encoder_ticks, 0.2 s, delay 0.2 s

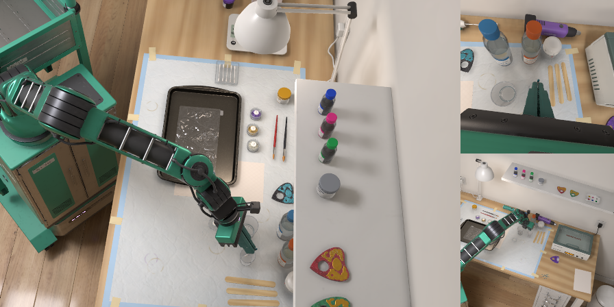R joints 4 44 37 84 25 24 146, 1030 174 847, 44 18 -88, 54 -83 10, 2. Camera 1316 -306 2385, -31 36 -88, 66 75 7
2094,2549,2468,3008,2333,2324,3710,2

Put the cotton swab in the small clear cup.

2093,2571,2464,3020,2328,2292,3711,0
